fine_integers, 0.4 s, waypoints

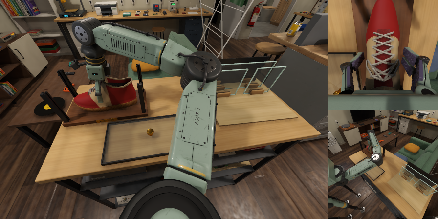R 658 327 98, -2 18 -98, 97 26 3, 96. Base. Head 6 47. Camera 236 8 468, 68 7 -73, 10 -100 0
65811,32676,9843,-18294,-23940,-1970,9587,0,0,0,998,8155

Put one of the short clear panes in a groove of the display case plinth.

65706,32662,11049,-18299,-23945,-1982,9937,-12,7,1,998,8155
